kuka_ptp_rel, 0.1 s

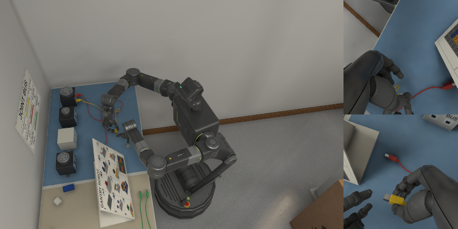R joints 79 58 -66 104 -90 87 -109, 446 -223 119, -42 47 -77, 80 -21 -56, 11, tips 15 31 124, 24 57 126, 6 58 125, -10 43 56, -22 42 51. L joints 102 5 -94 93 -83 62 63, 430 -159 123, 57 -55 -61, 70 -6 71, 18, tips 15 -24 124, 16 -70 125, 7 -43 74, -10 -40 66, -22 -39 59. Torso joints 278. Base. Camera 606 848 1652, -28 -54 -79, -90 43 3

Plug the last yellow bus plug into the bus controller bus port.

R: PTP_REL {A1 0.03, A2 2.01, A3 0.24, A4 1.58, A5 -1.53, A6 -0.20, A7 2.83}
R: GRIP(0.0)
L: PTP_REL {A1 0.11, A2 0.16, A3 0.06, A4 0.31, A5 0.03, A6 0.05, A7 0.17}
L: GRIP(17.8)
